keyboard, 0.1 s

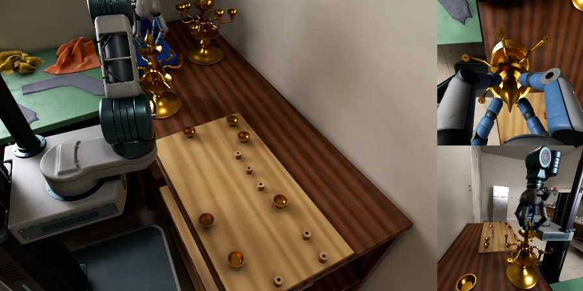R -238 566 1042, 0 100 0, 93 0 -38, 46, tips 0 -32 158, 32 0 158, 0 33 158, -32 0 158. Base. Camera 853, -1 72 69, 100 1 0

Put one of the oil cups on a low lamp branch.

> r7 x1
